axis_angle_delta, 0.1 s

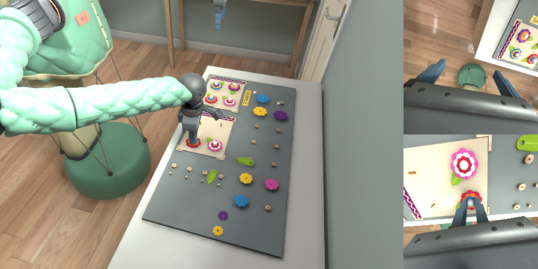R 676 -373 43, 0 0 -100, 6 -100 0, 20. L 668 176 208, 0 0 -100, 0 -100 0, 110. Camera 839 -1006 739, -14 68 -72, 98 21 0

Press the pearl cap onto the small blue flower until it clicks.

right position: 0.1 0.0 0.5
left position: 0.0 0.0 0.0; rotation: -0.94 0.28 -0.18 0.1
